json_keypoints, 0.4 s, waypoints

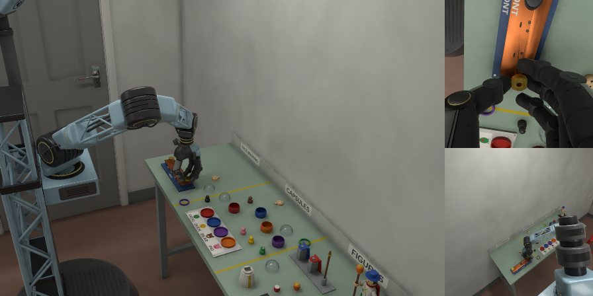R 574 -30 62, 0 1 -100, 98 20 0, 21, tips 0 -23 176, 30 6 176, 0 22 178, -30 7 176. Base. Camera 14 -1658 1138, 36 80 -47, 92 -40 2
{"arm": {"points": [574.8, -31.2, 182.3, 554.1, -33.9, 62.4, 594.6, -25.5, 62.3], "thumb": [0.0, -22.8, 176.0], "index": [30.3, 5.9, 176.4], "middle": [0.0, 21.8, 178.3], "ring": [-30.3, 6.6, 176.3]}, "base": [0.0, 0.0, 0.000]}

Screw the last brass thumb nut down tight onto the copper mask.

{"arm": {"points": [573.8, -30.9, 174.2, 560.9, -31.9, 54.2, 587.2, -28.3, 54.2], "thumb": [0.0, -17.3, 174.2], "index": [30.3, 5.8, 176.4], "middle": [0.0, 12.3, 175.5], "ring": [-30.3, 6.5, 176.3]}, "base": [-0.1, 0.0, 0.000]}
